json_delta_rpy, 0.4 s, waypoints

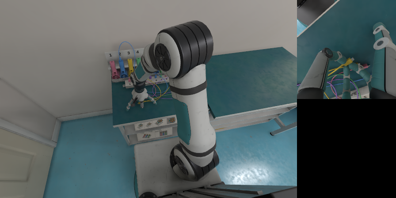R 476 149 27, -1 0 -100, 100 8 -1, 11, tips 0 -13 133, 98 -32 140, 8 12 133, -7 11 133, -98 -32 140. Base. Head -10 56. Camera 12 175 756, 55 -10 -83, -17 -99 0

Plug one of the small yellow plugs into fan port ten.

{"arm": {"position": {"x": 0.5, "y": -0.2, "z": 7.5}, "rotation": {"roll": 0.0, "pitch": 0.0, "yaw": 0.5}, "grip": 0.00, "thumb": {"thumb_x": 0.0, "thumb_y": 5.9, "thumb_z": -3.8}, "index": {"index_x": -8.8, "index_y": 2.7, "index_z": 4.8}, "middle": {"middle_x": -2.5, "middle_y": -4.5, "middle_z": -3.0}, "ring": {"ring_x": 3.0, "ring_y": -5.7, "ring_z": -3.8}, "little": {"little_x": 8.8, "little_y": 2.7, "little_z": 4.8}}, "base": {"forward": 0.1, "left": -0.6, "turn_left": 0.0}}
